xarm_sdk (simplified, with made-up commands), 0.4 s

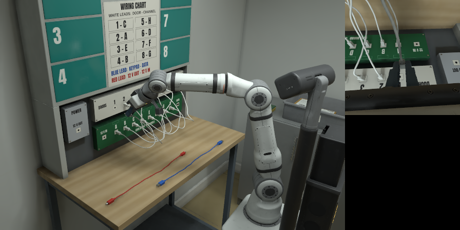R 608 236 235, 66 2 -75, -2 100 0, 11. Base. Camera -236 1134 774, 52 -75 -41, -81 -58 2
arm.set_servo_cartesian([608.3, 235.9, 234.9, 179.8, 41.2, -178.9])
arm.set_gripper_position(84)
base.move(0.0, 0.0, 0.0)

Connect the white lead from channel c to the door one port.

arm.set_servo_cartesian([659.0, 226.1, 236.1, 180.0, 41.2, -183.9])
arm.set_gripper_position(0)
base.move(-0.1, 0.0, 0.0)
